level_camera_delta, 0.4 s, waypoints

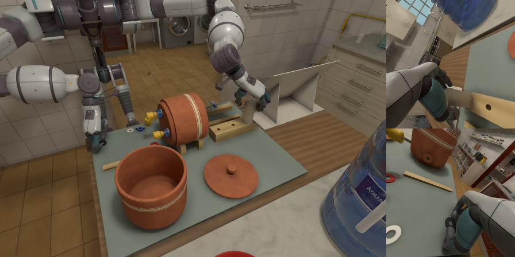R -380 643 654, 0 100 0, 6 0 -100, 16, tips 25 32 133, 26 82 135, 9 55 81. L 254 505 766, 13 92 37, -95 1 32, 64, tips 21 -16 153, 30 -100 154, 5 -101 155. Base. Camera 656, 1 64 77, 100 -2 0

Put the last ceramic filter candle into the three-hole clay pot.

R500501500500500500496t500502498i501496499m500500500 L500500500500500500478t500487500i500512500m500512500 B500500500
